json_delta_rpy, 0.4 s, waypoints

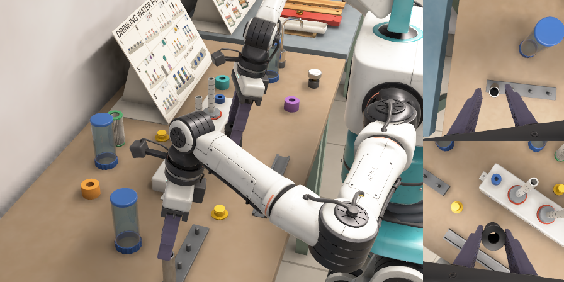R 398 63 998, 19 9 -98, 45 -89 0, 43. L 409 449 989, 20 6 -98, 27 -96 0, 48. Base. Camera 51 1238 1807, 27 -78 -56, -95 -32 0

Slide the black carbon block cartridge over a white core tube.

{"right": {"position": {"x": 97.6, "y": -83.7, "z": 101.5}, "rotation": {"roll": 0.1, "pitch": 0.1, "yaw": -19.9}, "grip": 0.26}, "base": {"forward": 0.1, "left": 0.0, "turn_left": 0.0}}
